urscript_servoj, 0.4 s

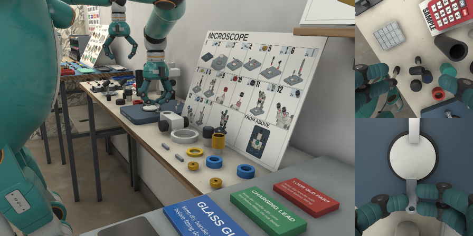R joints 83 35 -89 93 -98 70 -108, 428 -50 48, 0 1 -100, 100 6 0, 7, tips 0 -14 130, 12 10 131, -12 10 131. L joints 70 75 -63 109 -91 85 19, 428 295 172, 0 0 -100, 86 -51 0, 57, tips 0 38 136, 12 -37 137, -12 -37 137. Torso joints 486. Base. Camera 34 -898 305, 46 83 -31, 87 -49 0
servoj([1.4529, 0.6145, -1.5523, 1.6179, -1.7186, 1.2275, -1.8776]) # right
rq_move(241) # right
set_thumb([0.000, -0.014, 0.130]) # right
set_index([0.012, 0.010, 0.131]) # right
set_middle([-0.012, 0.010, 0.131]) # right
servoj([1.2215, 1.3006, -1.1017, 1.8947, -1.5882, 1.4883, 0.3312]) # left
rq_move(139) # left
set_thumb([0.000, 0.038, 0.136]) # left
set_index([0.012, -0.037, 0.137]) # left
set_middle([-0.012, -0.037, 0.137]) # left
set_torso([0.486])
set_base([0.000, 0.000, 0.0000])

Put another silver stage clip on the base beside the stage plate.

servoj([1.4525, 0.6090, -1.5530, 1.6131, -1.7199, 1.2271, -1.8764]) # right
rq_move(255) # right
set_thumb([0.000, -0.010, 0.128]) # right
set_index([0.012, 0.007, 0.130]) # right
set_middle([-0.012, 0.006, 0.129]) # right
rq_move(138) # left
set_thumb([0.000, 0.038, 0.135]) # left
